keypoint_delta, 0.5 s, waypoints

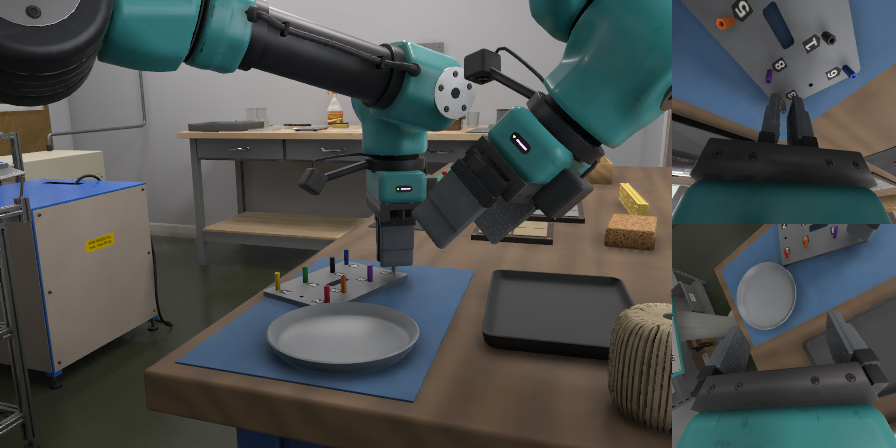R 110 110 491, -61 73 31, 61 18 77, 94. L 67 191 680, 0 100 0, -11 0 99, 13. Camera 224, 0 22 98, 100 2 0

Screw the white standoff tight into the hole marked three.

L500501500512499490487499510
